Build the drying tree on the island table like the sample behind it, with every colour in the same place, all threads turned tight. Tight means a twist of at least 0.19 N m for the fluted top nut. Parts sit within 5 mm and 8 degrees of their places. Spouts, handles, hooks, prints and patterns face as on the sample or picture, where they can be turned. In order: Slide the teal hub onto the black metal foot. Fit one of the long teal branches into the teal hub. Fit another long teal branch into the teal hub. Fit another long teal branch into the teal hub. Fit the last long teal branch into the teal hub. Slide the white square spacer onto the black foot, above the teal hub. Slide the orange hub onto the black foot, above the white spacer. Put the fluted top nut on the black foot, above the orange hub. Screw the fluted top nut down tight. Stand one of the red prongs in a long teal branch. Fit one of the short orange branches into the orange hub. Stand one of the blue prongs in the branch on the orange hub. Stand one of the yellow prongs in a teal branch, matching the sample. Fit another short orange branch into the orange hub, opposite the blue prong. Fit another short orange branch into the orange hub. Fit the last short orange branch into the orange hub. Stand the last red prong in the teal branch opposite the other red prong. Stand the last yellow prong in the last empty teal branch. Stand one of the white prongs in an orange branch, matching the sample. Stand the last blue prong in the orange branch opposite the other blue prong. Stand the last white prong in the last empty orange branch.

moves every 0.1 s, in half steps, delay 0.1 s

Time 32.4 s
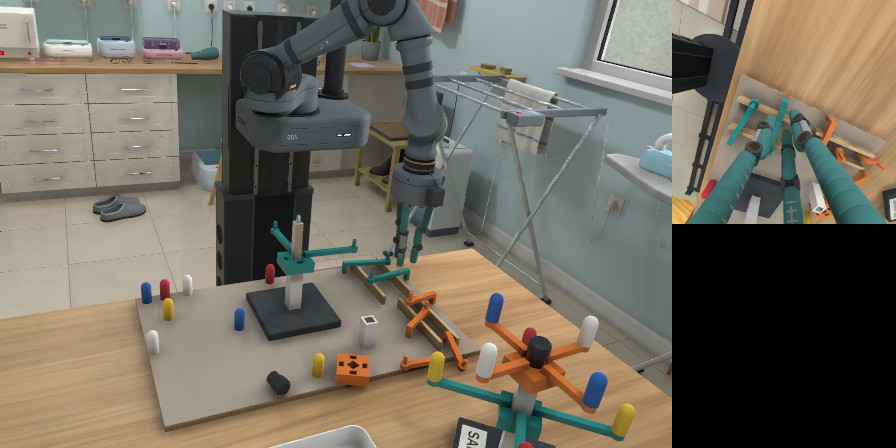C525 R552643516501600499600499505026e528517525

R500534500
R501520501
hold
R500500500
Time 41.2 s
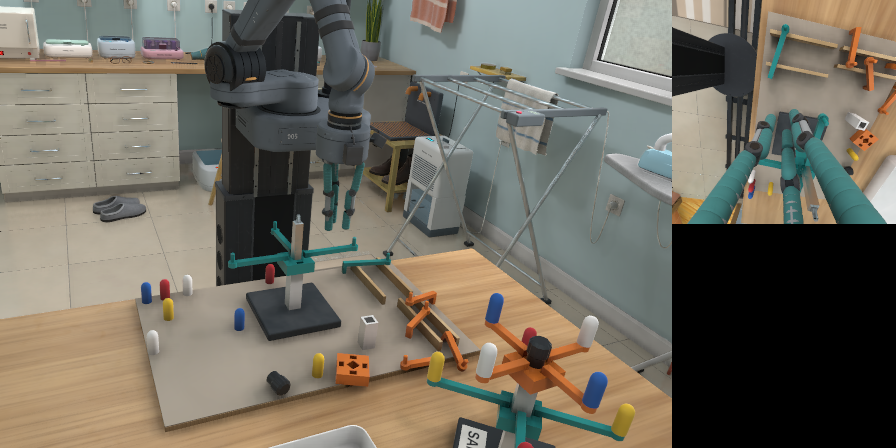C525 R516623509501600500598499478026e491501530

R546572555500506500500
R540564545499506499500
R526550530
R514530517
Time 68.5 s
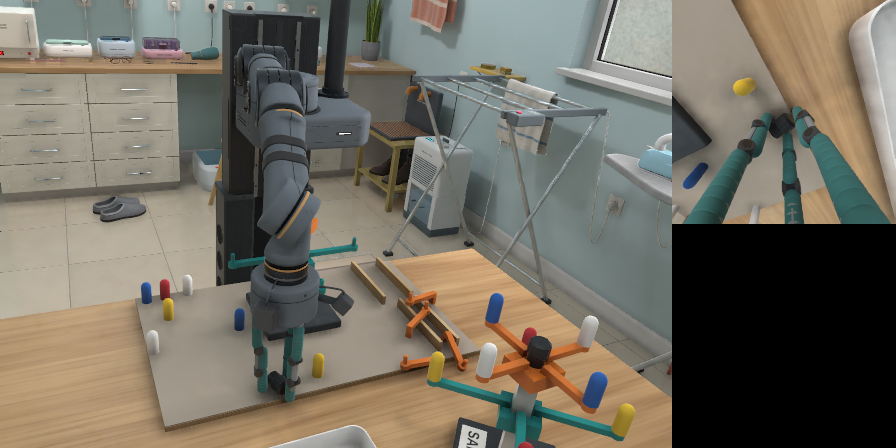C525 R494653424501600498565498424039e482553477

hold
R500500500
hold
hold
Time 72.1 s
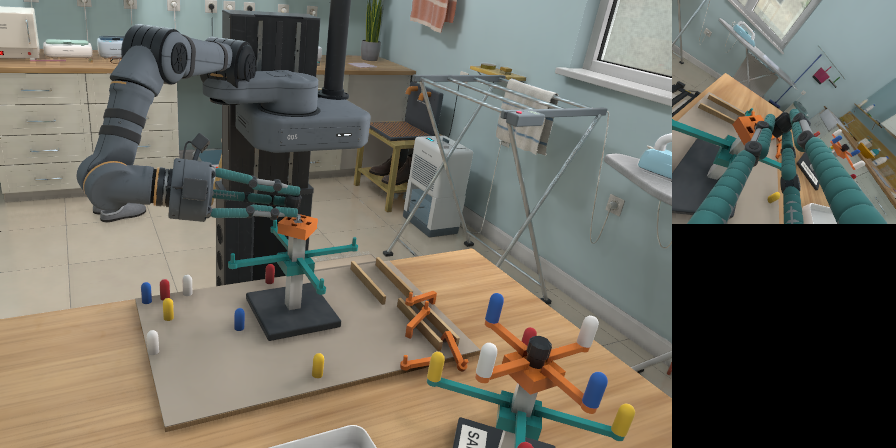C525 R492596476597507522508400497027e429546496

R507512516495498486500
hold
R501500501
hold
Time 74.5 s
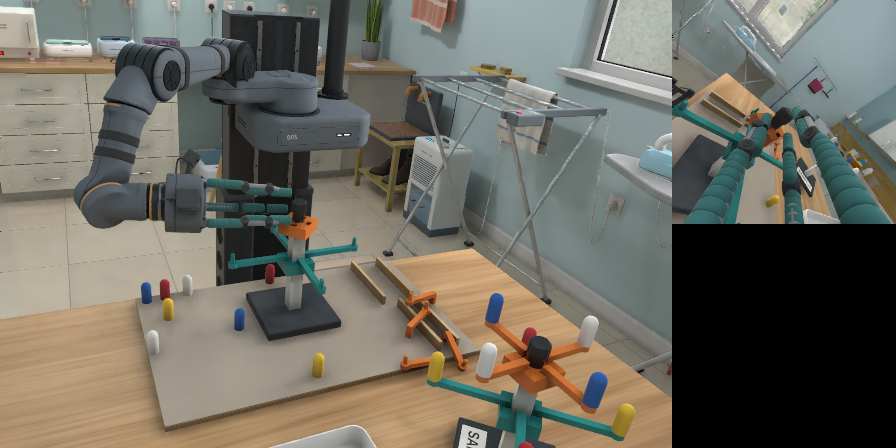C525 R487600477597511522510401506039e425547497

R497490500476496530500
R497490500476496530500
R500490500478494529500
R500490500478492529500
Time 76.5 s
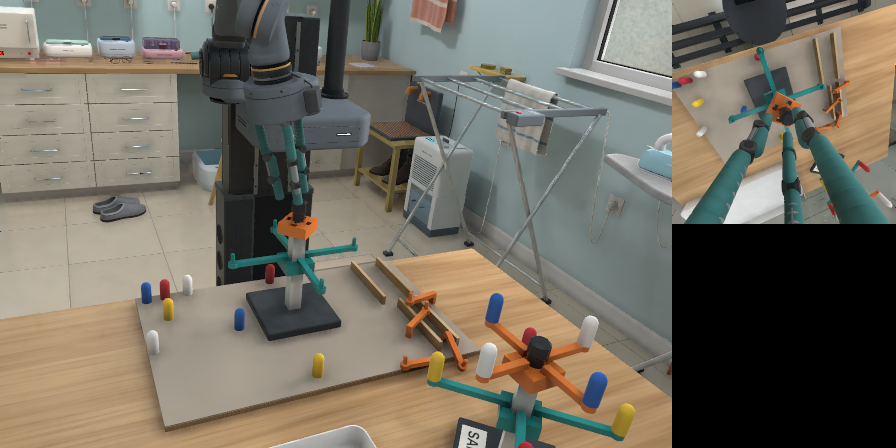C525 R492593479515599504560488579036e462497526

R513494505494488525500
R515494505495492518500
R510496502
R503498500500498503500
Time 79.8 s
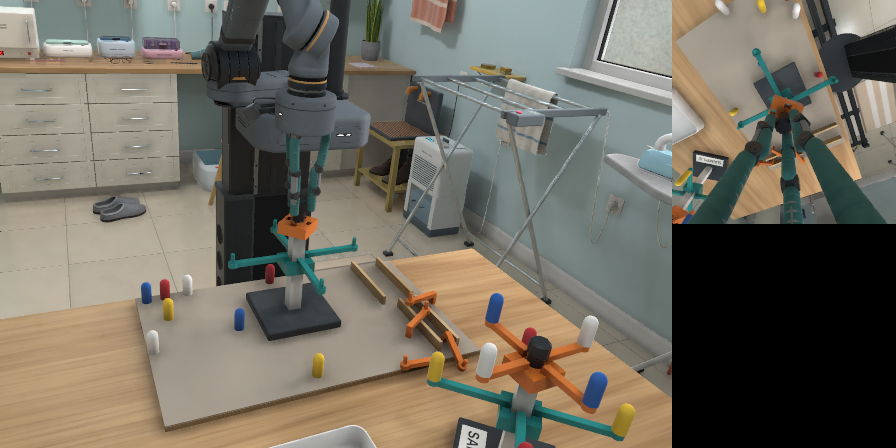C525 R495599479500600500443500582027e469498525

R499500499499606501500
R499500499499606501500e497506506
R499502499500606503500
R499502499500606503500
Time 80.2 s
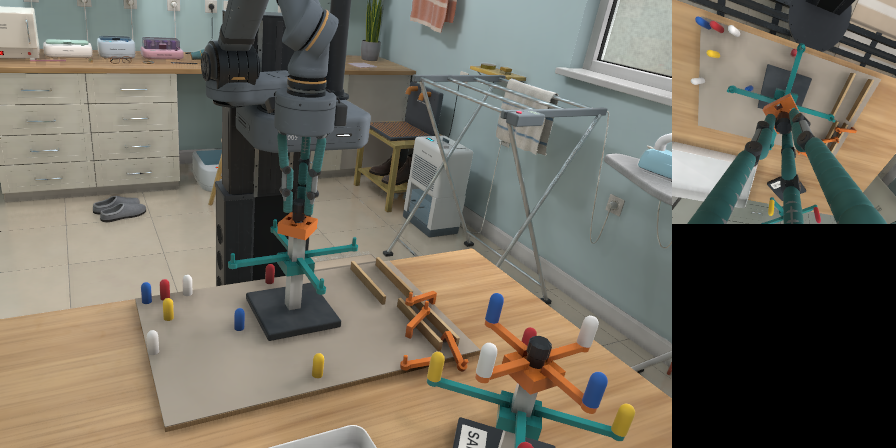C525 R495599479501600500529500596027e469498525

R499500499500606503500
R499500499500606503500
R500500500500606503500
R500500500501606501500e499508501
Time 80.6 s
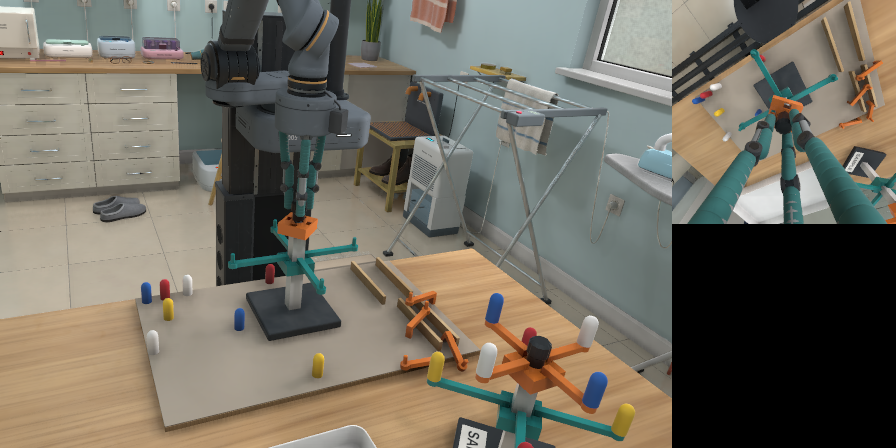C525 R495599479500600499589500545027e469498525

R499500501501606501500
R499500501501606501500
R499500501501606501500
R499500501501606501500
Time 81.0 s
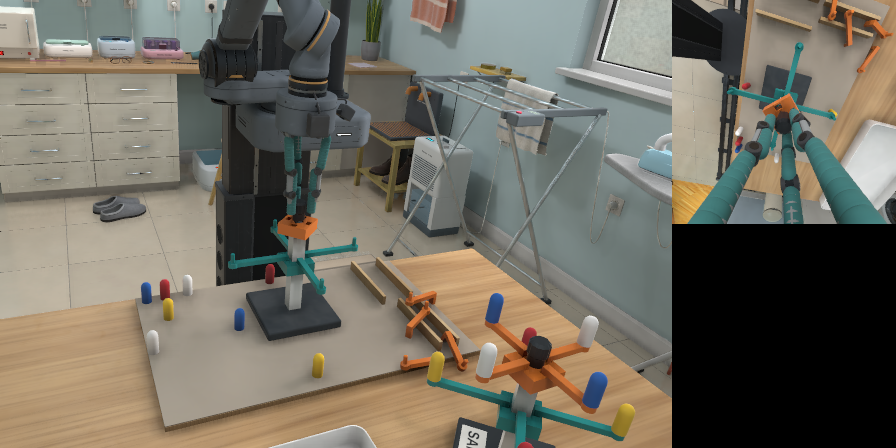C525 R495599479500600500597500476027e469499525

R499500501501606501500
R499500501501606501500
R499500501501606501500e497506503
R499500501501608501500
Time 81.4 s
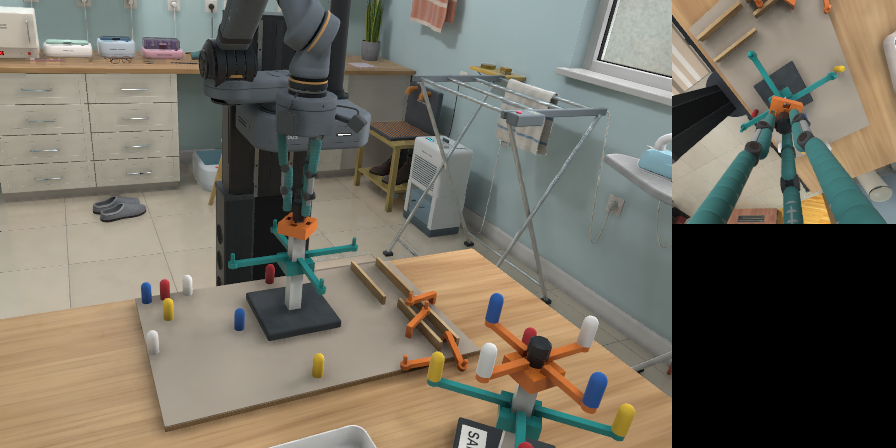C525 R495599479500600500541500409027e468500526

R499500501500608500500
R500500500500606500500
R500500500501606501500
R500500500500606500500
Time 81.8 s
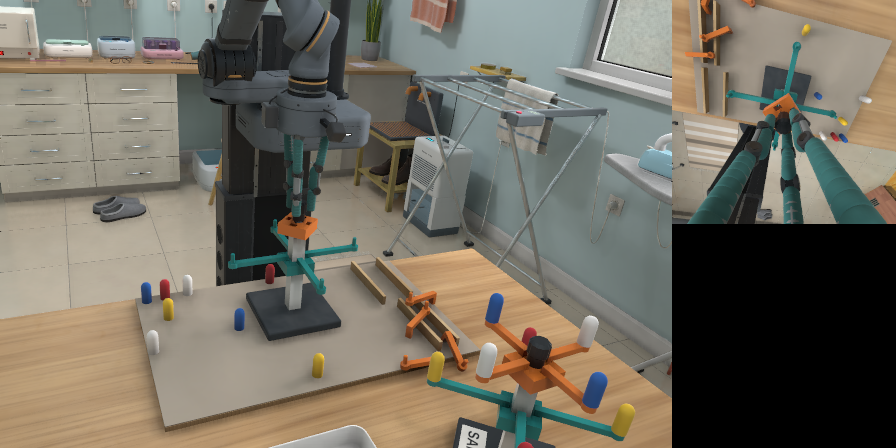C525 R495600479500600500462500407027e468501526

R500500500500606500500
R500500500501598501500
R500500500500560500500
R500500500500522500500
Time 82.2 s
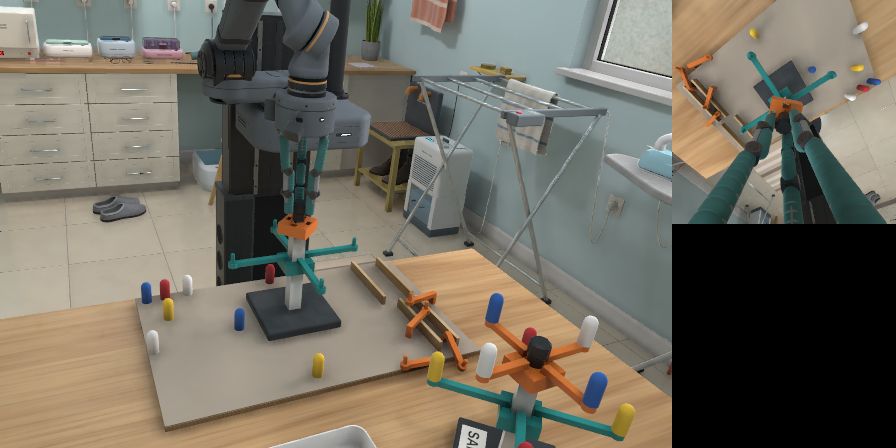C525 R495600479500600500415500448027e468501526

Re500512500
hold
hold
R500500500500500500510
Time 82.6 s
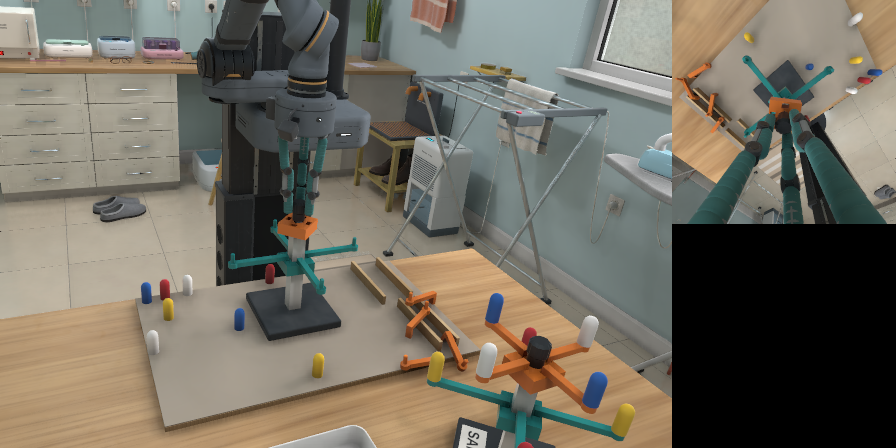C525 R495600479500600500413500451027e468501526

R500500500500500500507
hold
hold
R500500500500492500500
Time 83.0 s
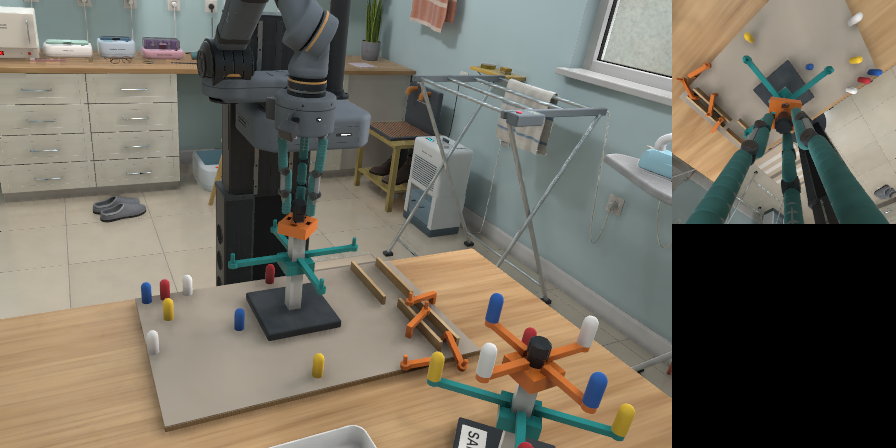C525 R495600479500600500413500451034e468501526

R500500500500454500500
R500500500500416500500e500500497
R500500500500398500500
R501500501500394500500
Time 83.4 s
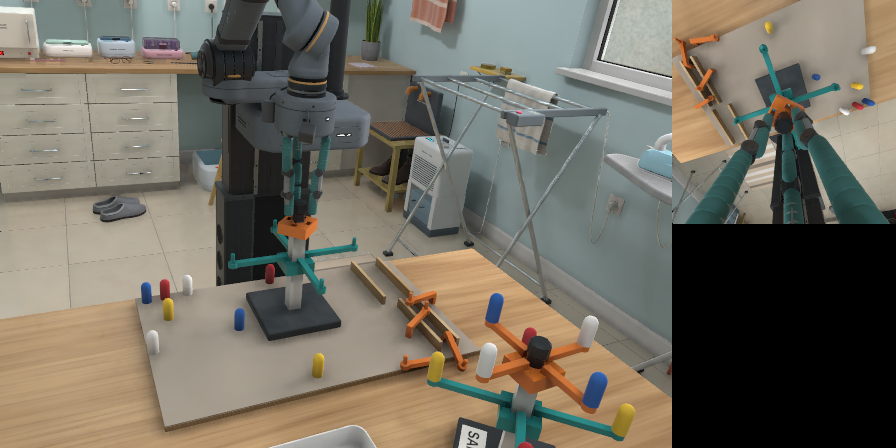C525 R495600479500600500449500414034e468501526

R501500501500392500500
R500500500500392500500
R500500500500394500500
R499500499500394500500e499504499
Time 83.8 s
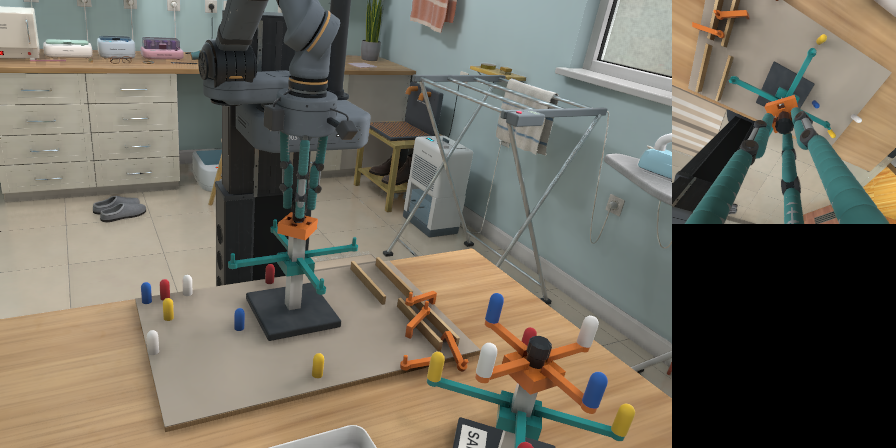C525 R495600480500600500528500404034e469500525

R500500500500394500500
R499500501500394500500
R500502500500392500500
R500502500503392500500
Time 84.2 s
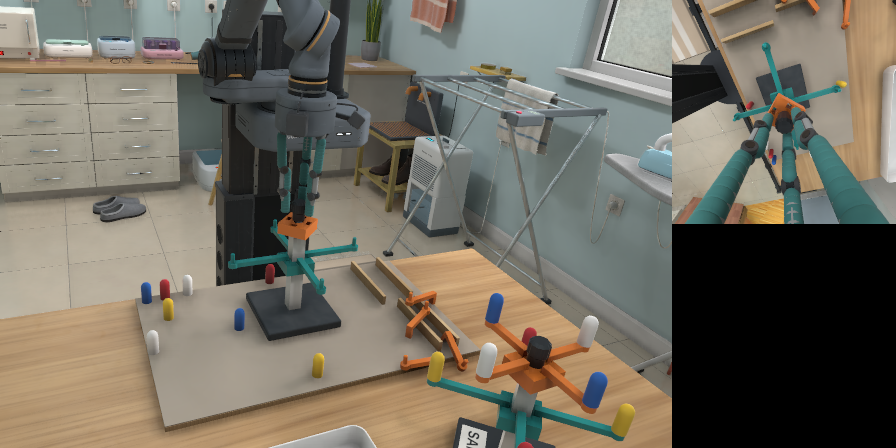C525 R495600480500600500589500454034e469499525

R499500499500394500500
R500498500500394500500
R500498500500394500500
R500500500500394500500e499504501
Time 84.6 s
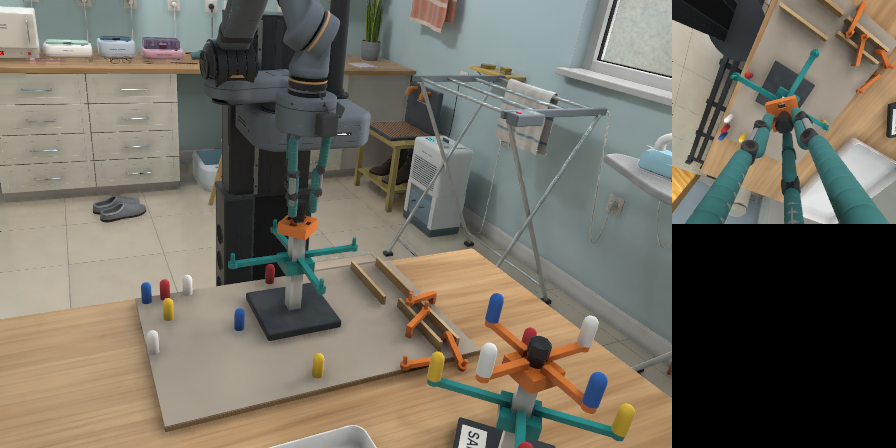C525 R495600480500600499594500533034e469498525

R499502499500394500500
R499500501500394500500
R500500500501394501500
R501500499501394501500
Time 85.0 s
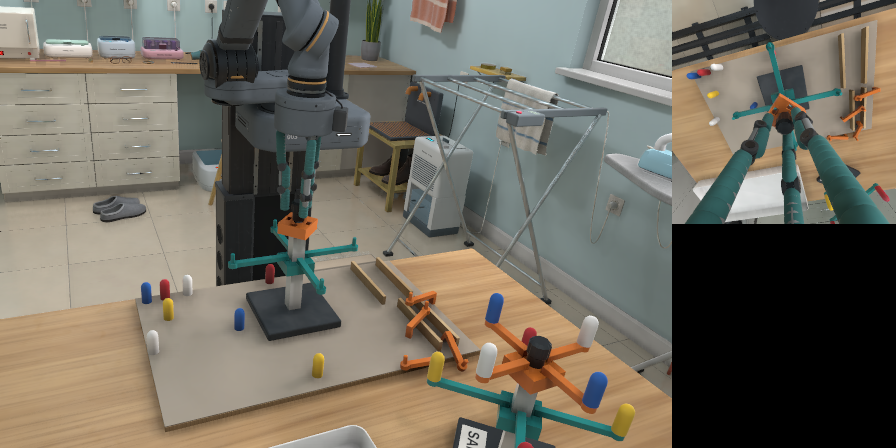C525 R494600480500600499550501586034e469498525

R501500499501392499500
R500500500501392499500
R499500501500394500500
R500500500500394500500e499504501
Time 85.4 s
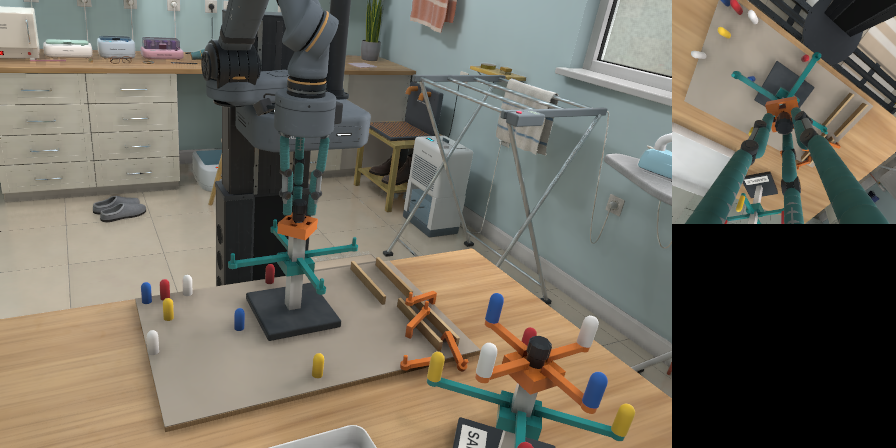C525 R494600479500600500472500596034e469498524

R501500499500394500500
R500500500500394500500
R500500500500394500500
R500500500500400500500
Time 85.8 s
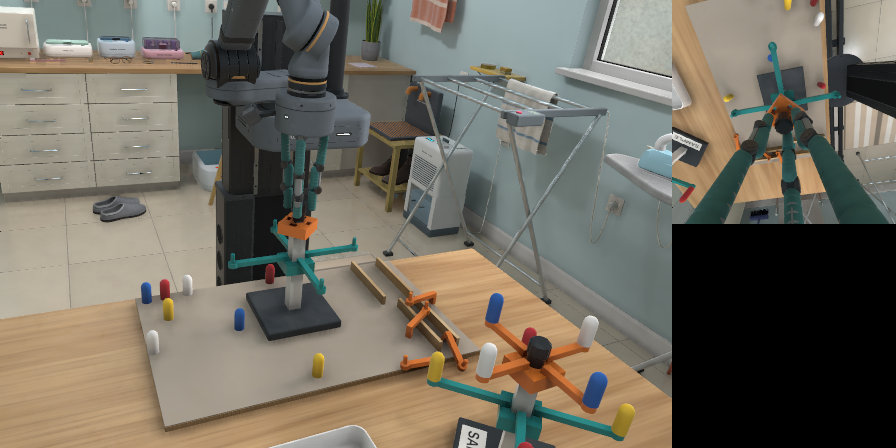C525 R495600479500600500407500537034e469497524

R500500500500438500500
R500500500500478500500
hold
R500500500500502500489
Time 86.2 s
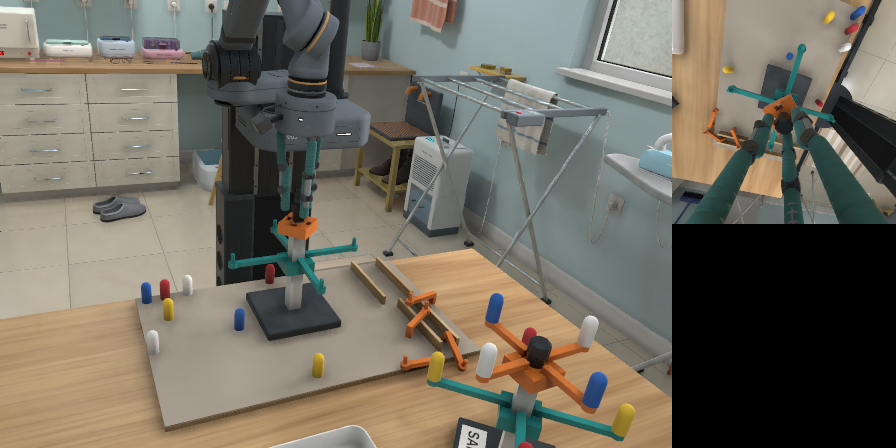C525 R495600479500600500400500509034e469497524

hold
hold
hold
hold
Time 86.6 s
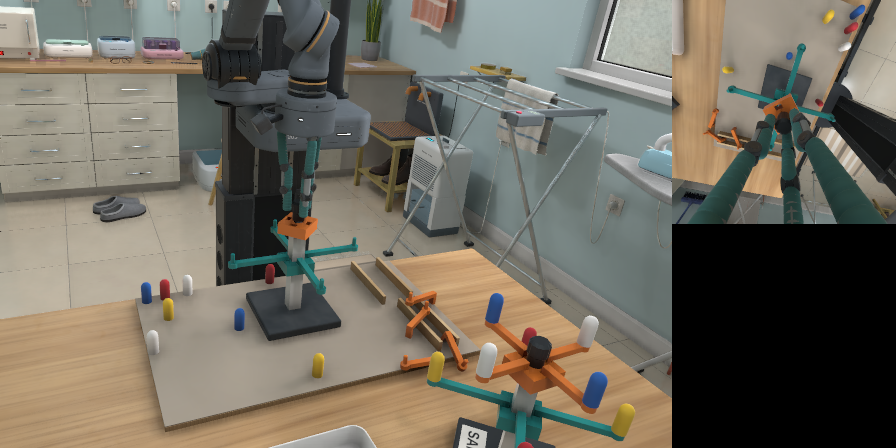C525 R495600479500600500401500510027e469497524

hold
R500500500500506500500
R500500500500544500500
R500500500500586500500
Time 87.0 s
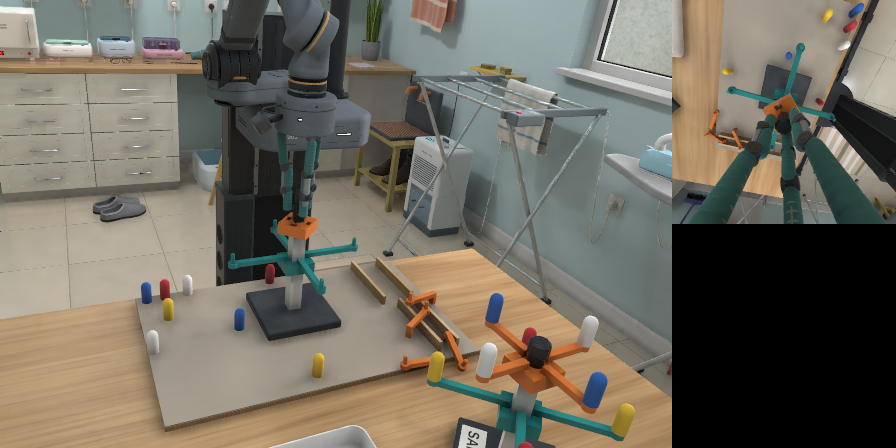C525 R495600479500600500401500516026e469497524

R500500500500604500500e497506503
R500500500500606500500
R500500500500608500500
R500500500500608500500
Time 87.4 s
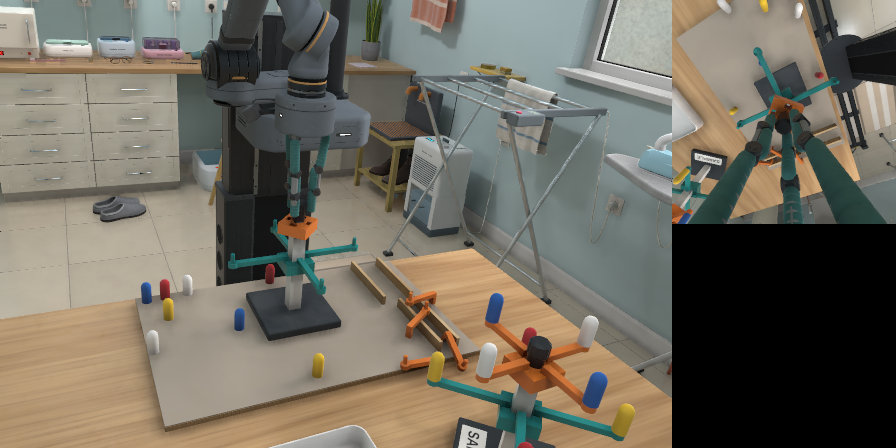C525 R495600479500600500450500586026e469498525

R500500500500606500500
R500500500500606500500
R500500500501608501500e499506501
R500500500501608501500
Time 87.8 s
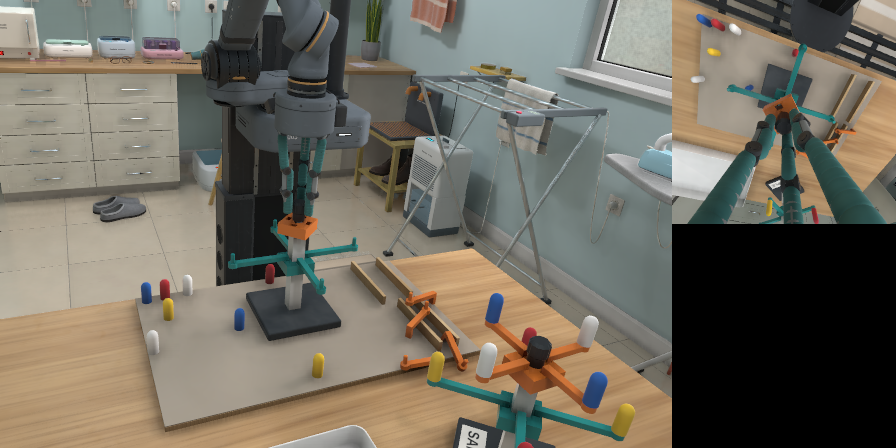C525 R495600479500600500528500596027e469498525

R500500500500606500500
R500500500501608501500
R500500500501608501500
R500500500500608500500
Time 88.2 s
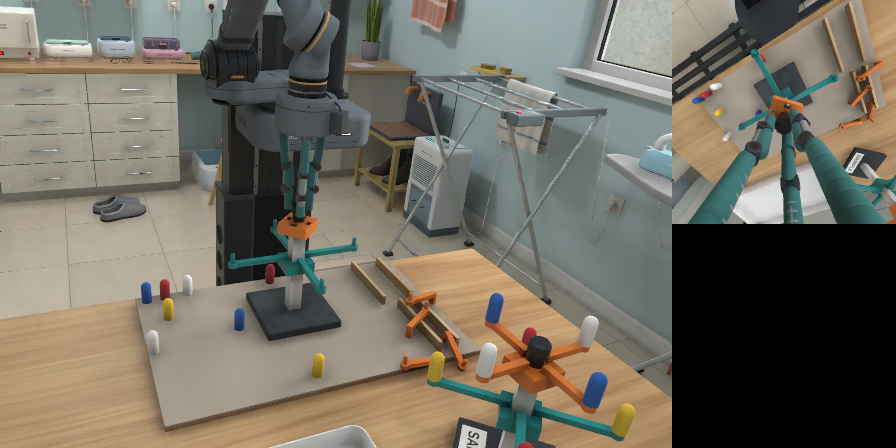C525 R495600479500600500589500545026e469498525

R499500501500606500500e497506503
R499500501501606501500
R499500501501608501500
R500500500501608501500
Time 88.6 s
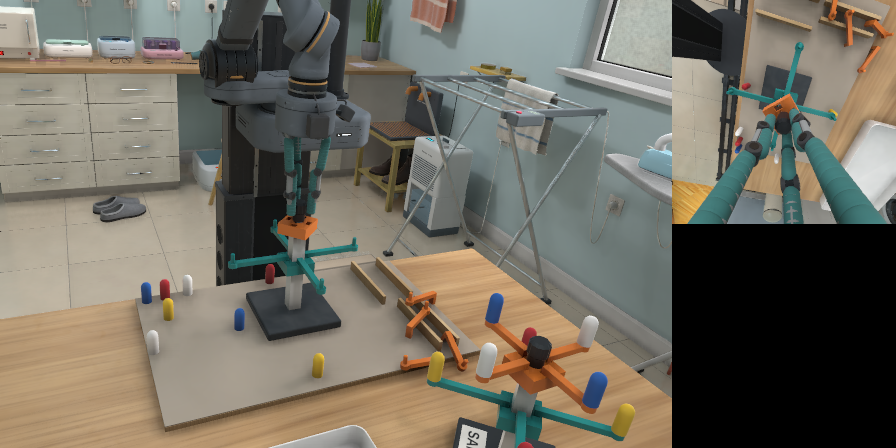C525 R495600479500600500597500476026e469499525

R500500500501608501500
R499500501501606501500e497506503
R499500501501606501500
R499500501501608501500
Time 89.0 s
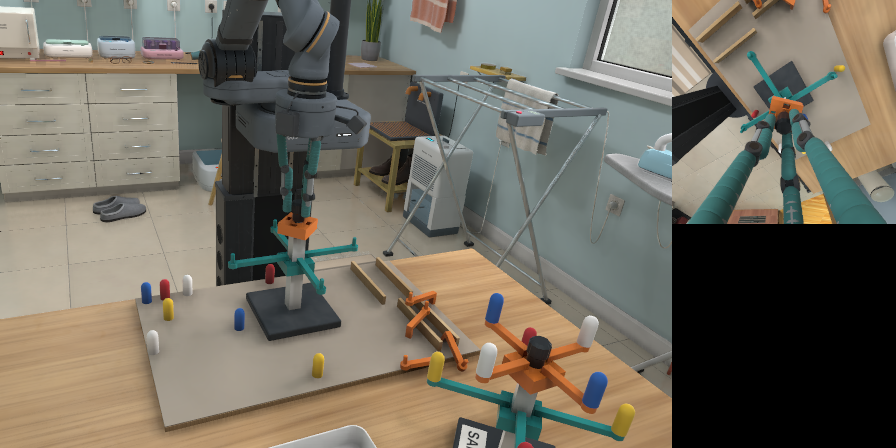C525 R495600479500600500540500408026e468500525

R500500500501608501500
R500500500501608501500
R500500500501608501500
R500500500501606501500
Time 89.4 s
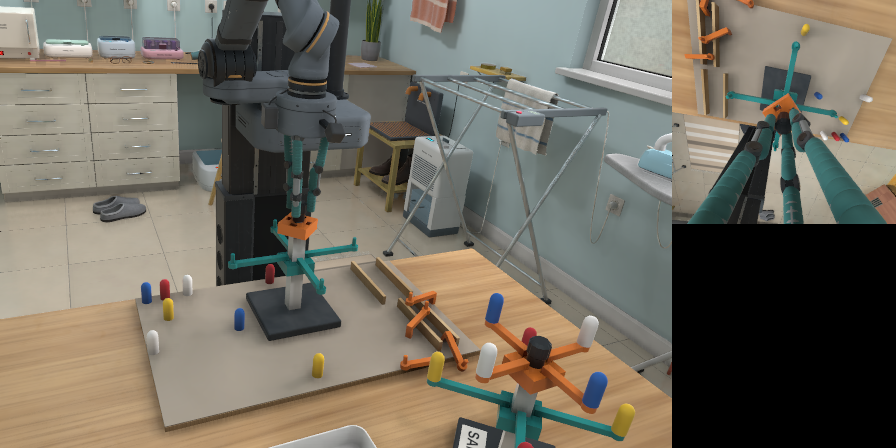C525 R495600479500600500470500405026e468500525

R500500500501606501500
R500500500501600501500
R500500500501562501500
R500500500501522501500
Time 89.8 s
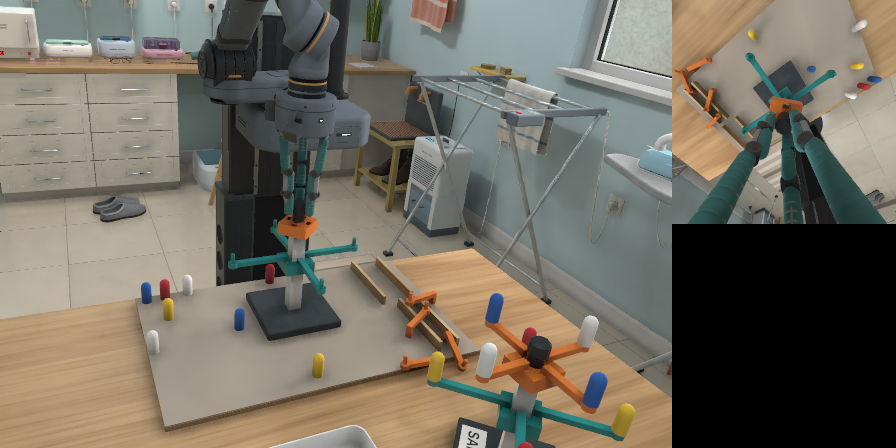C525 R495600479500600500413500450026e468500526

Re496512504
hold
hold
R500500500500500500510
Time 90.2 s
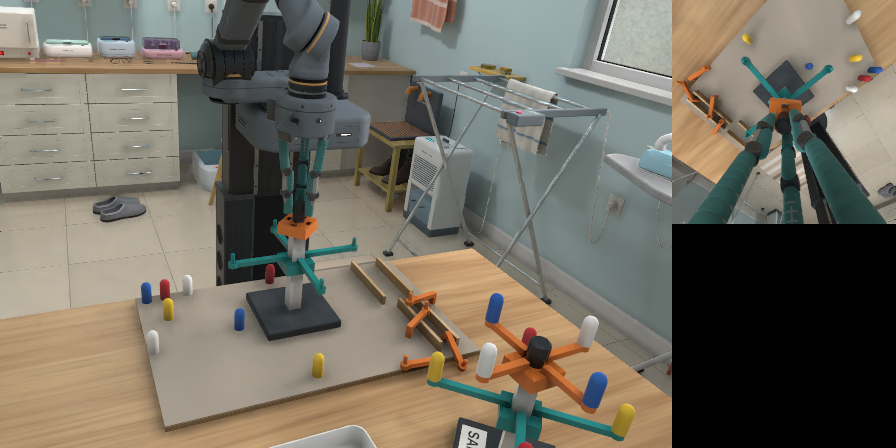C525 R495600479500600500411500454026e468501526

R500500500500500500507
hold
hold
R500500500501492501500
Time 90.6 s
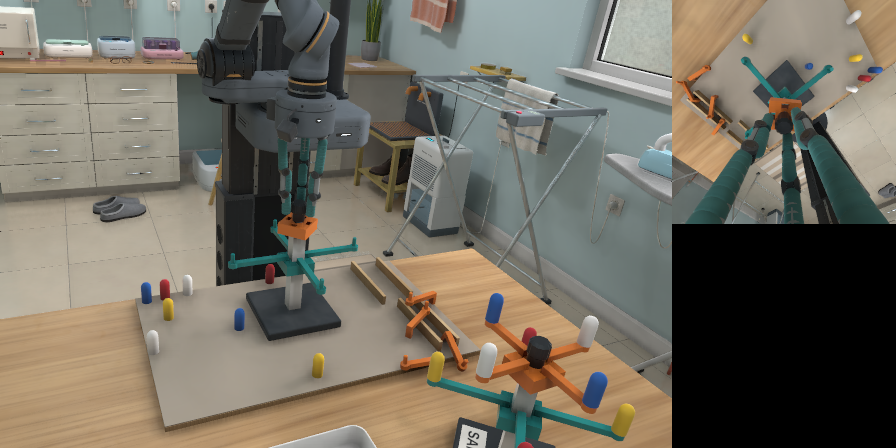C525 R495600479500600500411500454034e468501526

R500500500500454500500
R500500500501414499500e499502499
R501500501501396499500
R500500500500394500500
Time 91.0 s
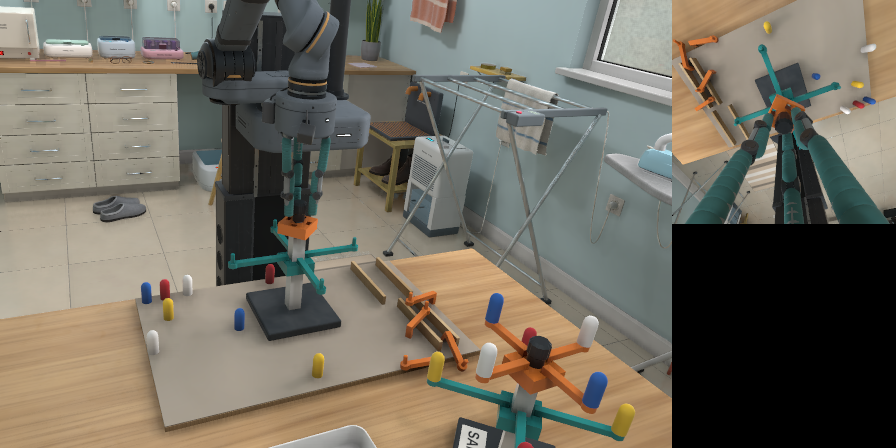C525 R495600479500600501448501415034e468501525

R500500500500392500500
R499500501500392500500
R500500500500392500500
R500500500500392500500
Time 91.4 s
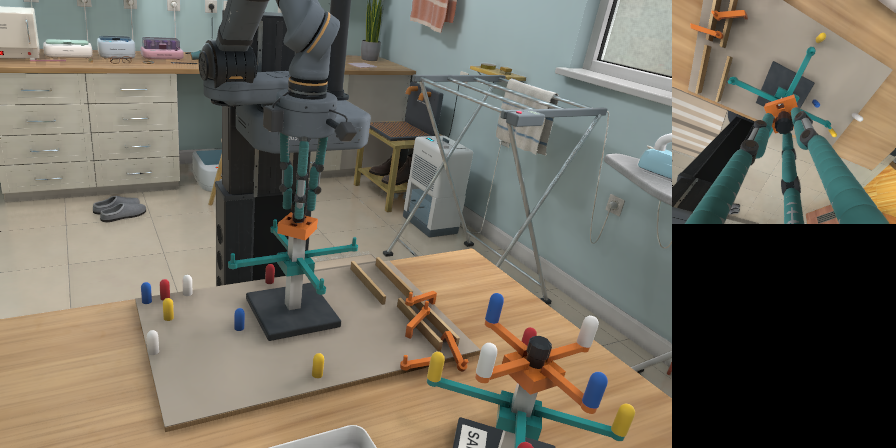C525 R495600479500600500527500404034e469500525

R500500500500394500500e499502501
R500500500501392499500
R499500501501392499500
R499500499500394500500
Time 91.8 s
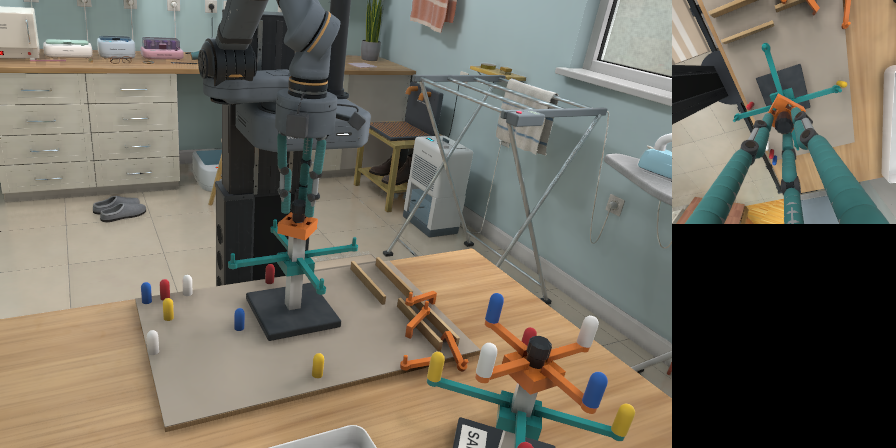C525 R494600480500600500588500453034e469500525

R500500497500394500500
R500500500500392500500
R499500501500392500500
R500500500500394500500e500504500
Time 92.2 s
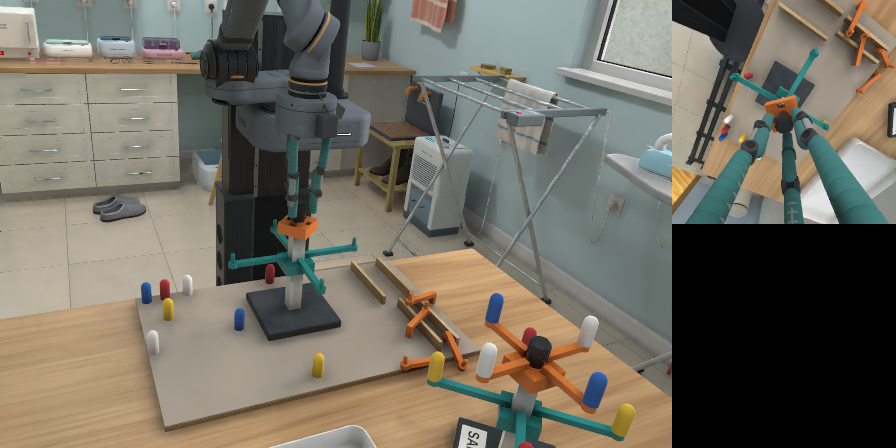C525 R494600480500600500595500533034e469498525

R501500499500394500500
R500500500500392500500
R500500500501392499500
R500500500500392500500
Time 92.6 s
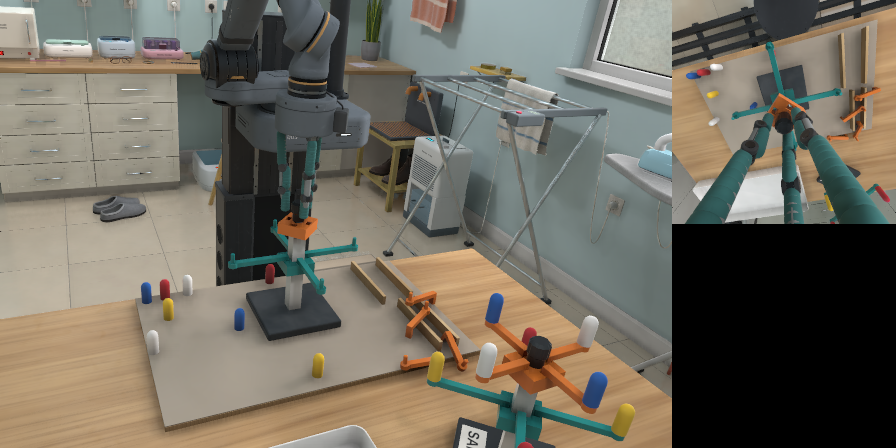C525 R495600479500600499550500586034e469498525

R500500500500392500500
R500500500501392501500
R500500500501394501500
R500500500500394500500e499504501
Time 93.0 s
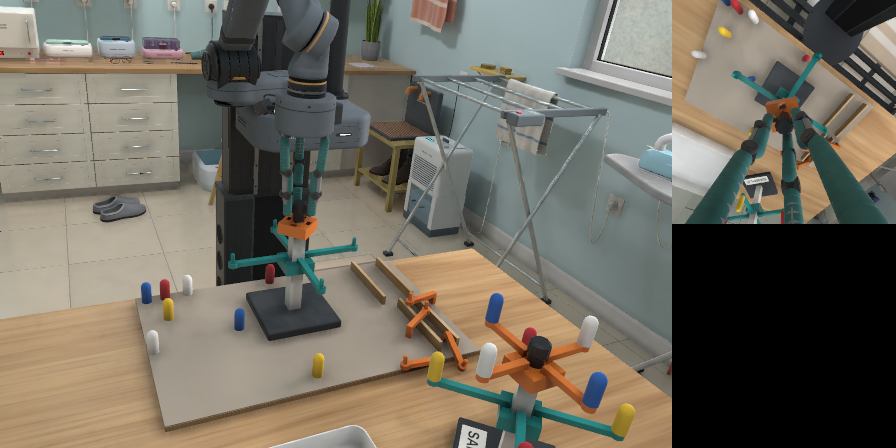C525 R495600479500600500462500592034e469497524

R500500500500394500500
R499500501500392500500
R500500500500392500500
R501500499501400499500
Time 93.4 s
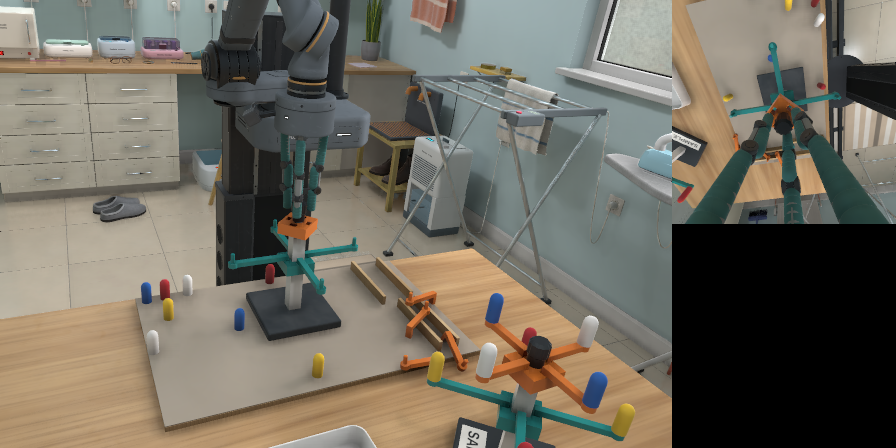C525 R494600479500600500406500535034e469497524

R500500500501438499500
hold
R500500500
R500500500499500501489
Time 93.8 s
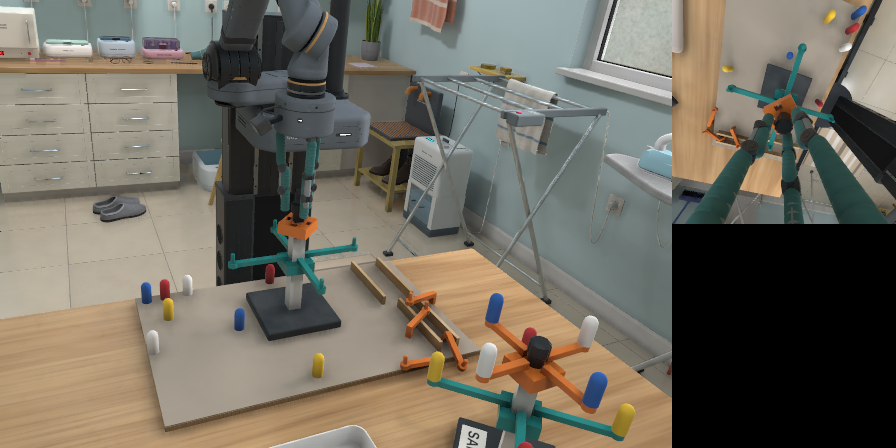C525 R494600479501600500400501509034e469497524

hold
R501500501
hold
hold
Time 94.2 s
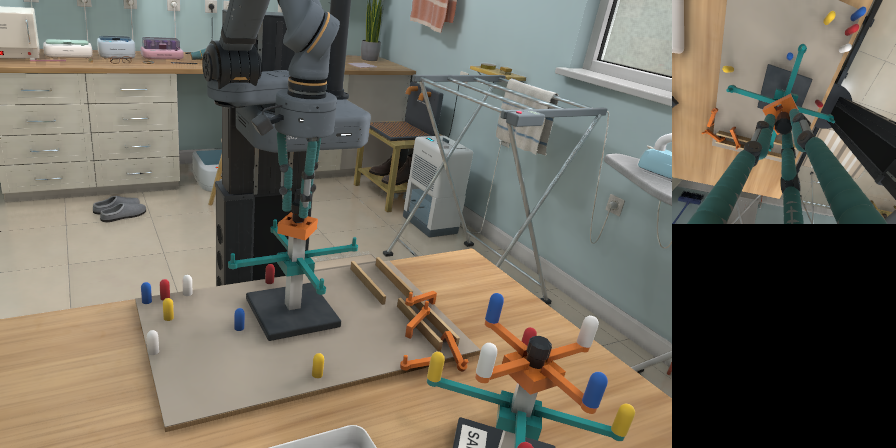C525 R495600479500600500400500509027e470497524

hold
R500500500500508500500
R500500500500546500500
R500500500500586500500
